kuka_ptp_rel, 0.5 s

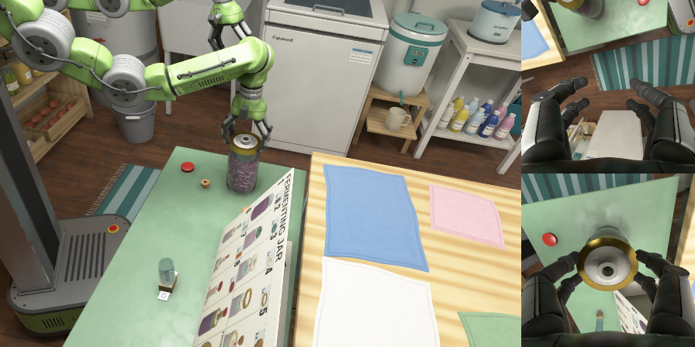R joints 3 31 14 64 126 140 154, 616 -225 177, 0 0 -100, 86 -51 0, 76, tips 18 -47 146, 18 45 146, -18 45 146, -18 -47 146. L joints -18 18 62 41 131 137 110, 617 9 329, 22 -12 -97, -76 60 -24, 60, tips 18 38 147, 18 -37 146, -18 -37 146, -18 37 146. Torso joints 814. Base. Camera 384 -1029 802, 25 70 -66, 96 -25 11

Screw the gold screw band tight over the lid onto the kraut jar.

R: PTP_REL {A1 -0.03, A2 0.17, A3 -0.12, A4 -0.14, A5 0.08, A6 -0.13, A7 0.12}
R: GRIP(88.7)
R: SET_thumb({thumb_x 0.9, thumb_y -27.4, thumb_z 2.4})
R: SET_index({index_x -1.0, index_y 39.4, index_z 5.7})
R: SET_middle({middle_x -1.0, middle_y 40.3, middle_z 6.4})
R: SET_ring({ring_x -1.0, ring_y -40.3, ring_z 5.7})
L: PTP_REL {A1 0.04, A2 0.08, A3 -0.10, A4 -0.03, A5 0.07, A6 -0.06, A7 0.02}
L: GRIP(60.3)
